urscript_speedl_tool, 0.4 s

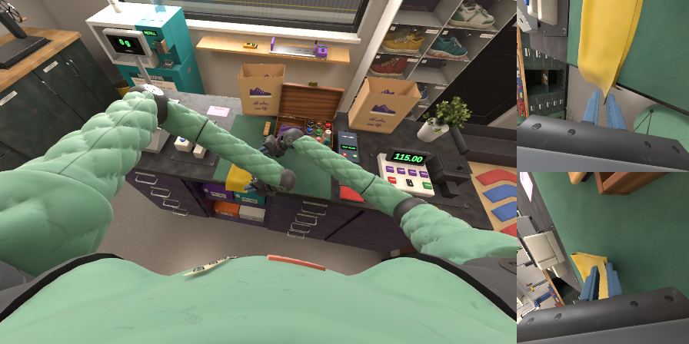R 10 768 589, -68 71 18, 68 71 -18, 14. L -45 768 381, -68 71 18, 69 71 -18, 14. Base. Head 0 58. Camera 1680, 0 85 52, 100 0 0

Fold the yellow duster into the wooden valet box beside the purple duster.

speedl(in_tool([-0.001, 0.017, -0.052, 0.00, 0.00, 0.00]), a=5) # right
rq_move(216) # right
speedl(in_tool([0.002, 0.019, -0.050, 0.00, 0.00, 0.00]), a=5) # left
rq_move(216) # left
set_base([0.000, 0.000, 0.000])
set_head([0.00, 0.00])
